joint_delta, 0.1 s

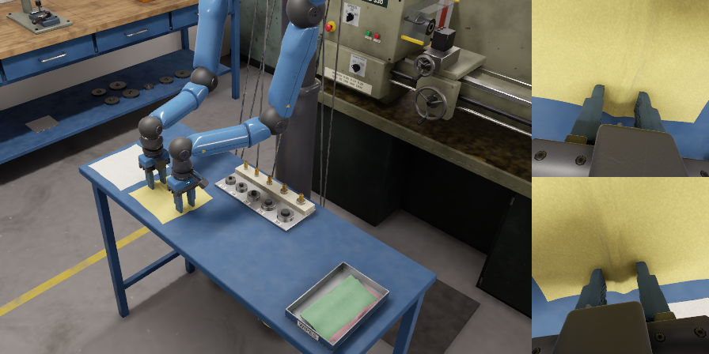R joints -21 12 80 -1 -91 -71, 510 -64 13, 0 0 -100, 100 3 0, 38. L joints -16 9 84 0 -91 -72, 506 102 14, 0 0 -100, -100 -4 0, 38. Torso joints 796. Base. Camera 1226 1278 1141, -54 -59 -59, -75 66 3

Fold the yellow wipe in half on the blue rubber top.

R501502497502504499493 L501502497500500499493 B500500500
